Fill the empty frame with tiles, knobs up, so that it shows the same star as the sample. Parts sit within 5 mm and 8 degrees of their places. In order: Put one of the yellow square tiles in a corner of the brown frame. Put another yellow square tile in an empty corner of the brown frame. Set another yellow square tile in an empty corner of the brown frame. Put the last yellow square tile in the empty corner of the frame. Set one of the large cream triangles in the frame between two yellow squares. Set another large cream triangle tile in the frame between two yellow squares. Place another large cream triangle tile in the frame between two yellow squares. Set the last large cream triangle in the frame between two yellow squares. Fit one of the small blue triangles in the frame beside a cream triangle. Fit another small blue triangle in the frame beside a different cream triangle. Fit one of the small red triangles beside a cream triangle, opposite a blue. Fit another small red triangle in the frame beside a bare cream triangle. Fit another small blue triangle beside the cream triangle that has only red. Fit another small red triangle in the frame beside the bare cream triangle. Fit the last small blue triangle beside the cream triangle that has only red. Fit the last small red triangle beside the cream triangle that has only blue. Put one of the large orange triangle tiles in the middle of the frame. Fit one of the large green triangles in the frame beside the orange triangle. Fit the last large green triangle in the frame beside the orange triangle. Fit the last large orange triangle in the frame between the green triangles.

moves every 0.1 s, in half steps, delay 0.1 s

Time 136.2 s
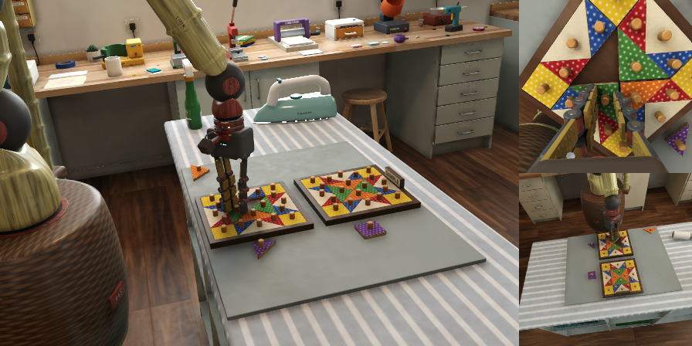C525 R478637512500600500584500446023e422482492

R491468511
R485474526
R474482551500502500500
R465488575
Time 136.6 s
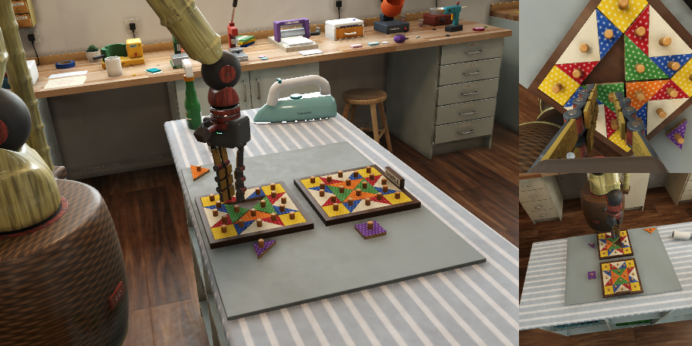C525 R476631516500600500584500446023e418479492

R455492596
R451496609502502500500
R447498613
R447498613502502500500
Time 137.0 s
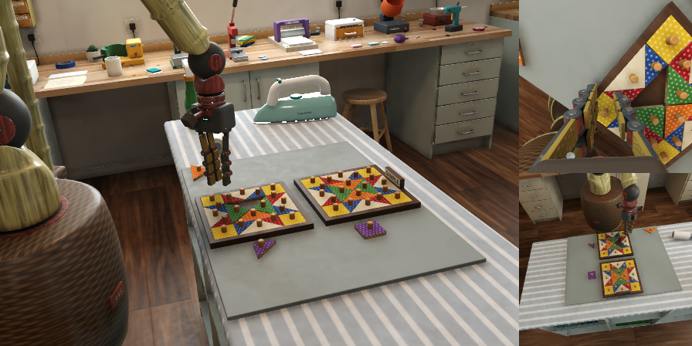C525 R467631538501600499583499444023e413478500

R447498613502502502500
R447498611502502502500
R452500603
R458504588504502502500
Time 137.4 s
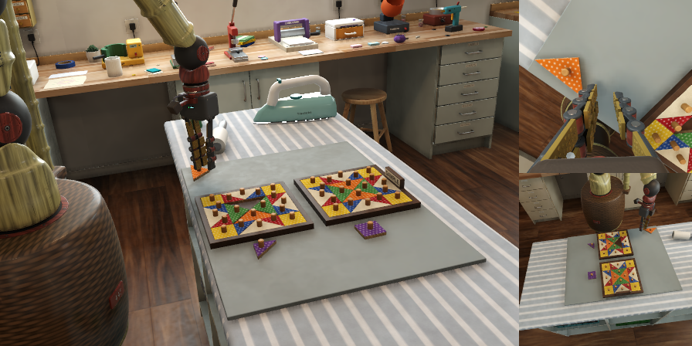C525 R456631563501600499582499443023e410481512

R469506562
R481504541
R490502517502502500500
R497498504
